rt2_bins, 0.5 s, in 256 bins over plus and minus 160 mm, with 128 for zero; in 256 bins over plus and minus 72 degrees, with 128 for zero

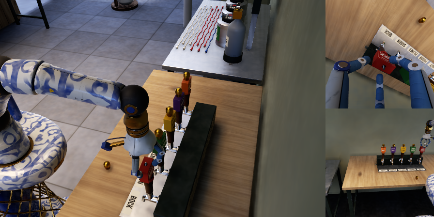R 604 27 292, 1 1 -100, -9 100 0, 51, tips 0 -33 146, 29 17 146, -29 17 147. Base. Camera 854 -404 941, -29 70 -66, 94 35 -4

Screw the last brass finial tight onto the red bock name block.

0 67 159 126 128 128 128 163 128 128 128 128 128 128 128 128 128 128 128 128
